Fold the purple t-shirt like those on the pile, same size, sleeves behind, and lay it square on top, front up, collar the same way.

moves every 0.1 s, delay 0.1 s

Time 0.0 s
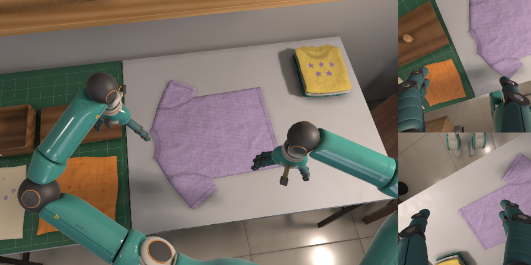C566 R568735327499600500404499529126t500425646i512574647m488574647e634691293 L454729355499600500596500471126t500575645i512426647m488426647e414704302

hold
B501499504
B505495516
B511490532
B516486546
B520483558
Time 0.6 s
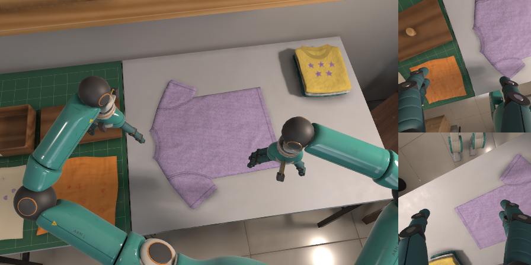C566 R564735333499600500402499520126t500425646i512574647m488574647e632691304 L448729351500600500598500480126t500575645i512426647m488426647e412704295

B522481566
B524480571
B524480571
B523480567
B520482560
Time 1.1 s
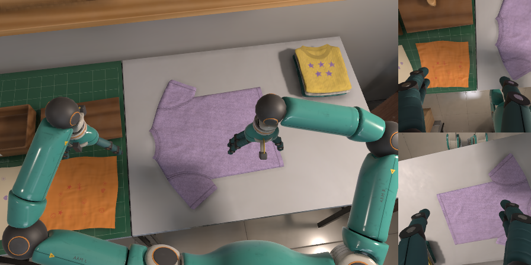C566 R548735347499600500400499495126t500425646i512574647m488574647e622691338 L431729336500600500600500505126t500575645i512426647m488426647e411704272

B517485550
B512490537
B507494521
hold
hold
